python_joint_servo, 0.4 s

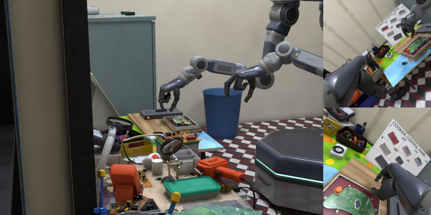R joints -10 26 11 77 -4 -54 -1, 629 -175 407, 18 0 -98, 98 0 18, 9, tips 15 28 124, 16 62 124, 6 43 74, -10 40 66, -21 39 59. L joints 79 42 -111 129 4 -64 44, 430 132 508, 30 -7 -95, -93 20 -31, 57, tips 15 -10 124, 23 -83 125, 6 -83 125, -10 -41 66, -21 -39 59. Torso joints 169. Base. Camera 1129 1888 903, -22 -95 -23, -97 23 -2
right.servo_j([-0.181, 0.448, 0.191, 1.336, -0.075, -0.948, -0.010])
right.gripper.move(0.009)
right.move_thumb(0.015, 0.028, 0.124)
right.move_index(0.016, 0.062, 0.124)
right.move_middle(0.006, 0.043, 0.074)
right.move_ring(-0.010, 0.040, 0.066)
right.move_little(-0.021, 0.039, 0.059)
left.servo_j([1.374, 0.734, -1.943, 2.257, 0.076, -1.116, 0.768])
left.gripper.move(0.057)
left.move_thumb(0.015, -0.010, 0.124)
left.move_index(0.023, -0.083, 0.125)
left.move_middle(0.006, -0.083, 0.125)
left.move_ring(-0.010, -0.041, 0.066)
left.move_little(-0.021, -0.039, 0.059)
torso.move(0.169)
base.move(0.000, 0.000, 0.000)

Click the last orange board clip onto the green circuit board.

right.servo_j([-0.089, 0.514, 0.207, 1.240, 0.002, -0.908, -0.139])
right.gripper.move(0.010)
right.move_thumb(0.014, 0.027, 0.125)
right.move_index(0.015, 0.066, 0.126)
right.move_middle(0.006, 0.044, 0.075)
right.move_little(-0.021, 0.039, 0.060)
left.move_thumb(0.015, -0.011, 0.124)
left.move_index(0.023, -0.082, 0.125)
left.move_ring(-0.010, -0.041, 0.065)
